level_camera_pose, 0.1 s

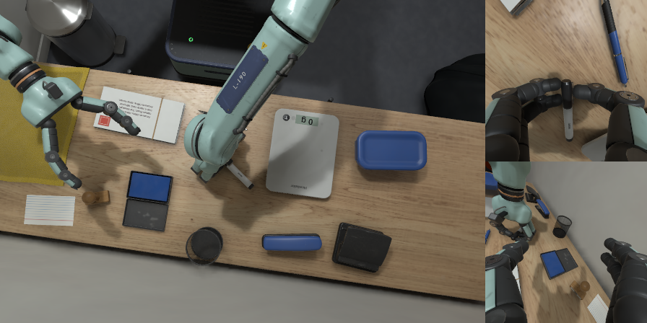R -290 740 98, 60 40 -69, -62 -31 -72, 138, tips 0 -81 176, 15 80 178, -15 79 178. L -58 943 113, 0 100 0, 70 0 72, 16, tips 0 22 158, 15 -16 160, -15 -17 160. Camera 945, 0 99 11, 100 0 0
R427685274560540431438469428138t500500500i500500500m500500500 L485736278500600500570500572016t500500500i500500500m500500500

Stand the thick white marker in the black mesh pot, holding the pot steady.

L485735278500600500569500572001t500493498i500506498m500506498
